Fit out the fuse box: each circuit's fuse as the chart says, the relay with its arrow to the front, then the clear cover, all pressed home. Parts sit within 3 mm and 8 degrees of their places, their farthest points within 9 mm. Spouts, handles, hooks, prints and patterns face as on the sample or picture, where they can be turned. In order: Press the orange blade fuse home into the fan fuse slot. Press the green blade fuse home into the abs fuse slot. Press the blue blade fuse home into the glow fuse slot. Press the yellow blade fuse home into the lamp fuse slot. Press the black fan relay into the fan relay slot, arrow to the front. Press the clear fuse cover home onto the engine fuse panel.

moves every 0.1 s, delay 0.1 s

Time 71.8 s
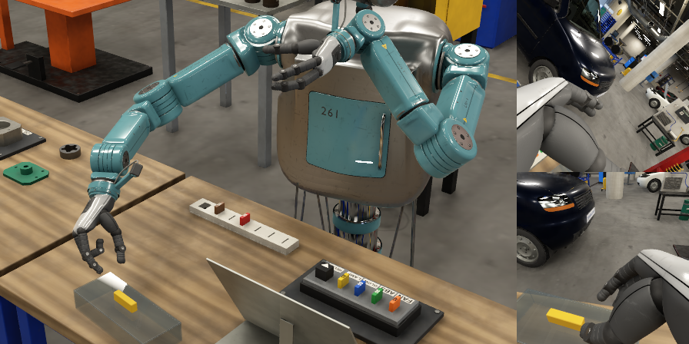C528 R422729578544577453427500432021t515522624i515571625m506543574e433692689 L501633601402510485484485598096t515512623i521394624m504394625e585675601

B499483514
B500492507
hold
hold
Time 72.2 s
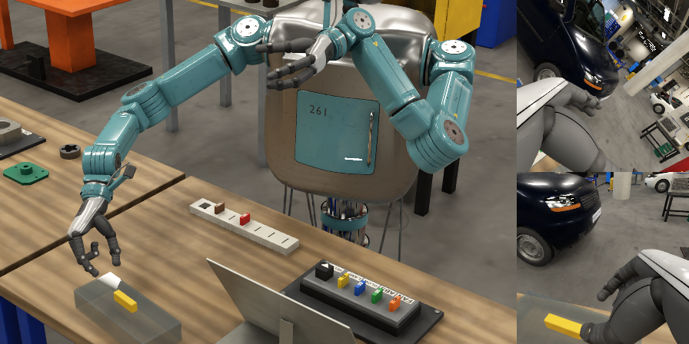C528 R421729577545577455429500430021t515522624i515571625m506543574e429692688 L500633602402510483481485597096t515512623i521394624m504394625e584675604

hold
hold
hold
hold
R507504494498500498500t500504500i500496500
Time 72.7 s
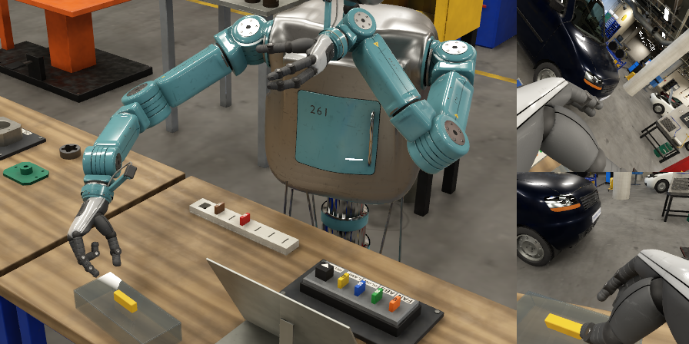C528 R421729577545577454429500430021t515522624i515571625m506543574e430692688 L500633602402510483481485597096t515512623i521394624m504394625e584675604

R514508488496500496500
R519513483494500494500t501513498i501487497m500500498
R520516482493500494500t500502500i500498500m500500501
R515520487495500496500t501508498i501491498m500500499
